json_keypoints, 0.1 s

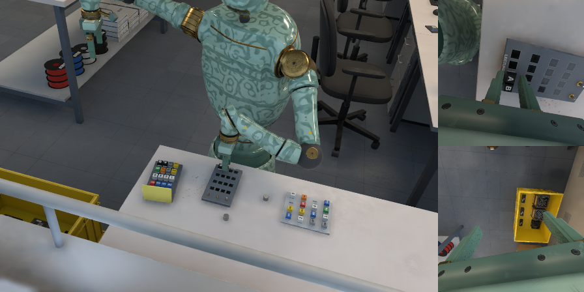R 443 -438 1054, 0 0 -100, 76 65 0, 110. L 365 166 783, 2 3 -100, 92 40 3, 27. Base. Camera 1284 802 1817, -61 -45 -65, -64 77 7
{"right": {"points": [442.4, -438.1, 1174.3, 392.9, -480.0, 1054.2, 492.2, -396.1, 1054.4]}, "left": {"points": [362.3, 163.0, 902.7, 386.5, 175.6, 783.5, 343.3, 157.0, 782.1]}, "base": [0.0, 0.0, 0.000]}

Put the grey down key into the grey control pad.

{"right": {"points": [442.4, -438.0, 1174.2, 392.9, -479.9, 1054.1, 492.2, -396.0, 1054.3]}, "left": {"points": [361.6, 173.2, 916.6, 385.5, 184.9, 797.3, 341.8, 167.7, 796.1]}, "base": [-0.2, 0.0, 0.000]}
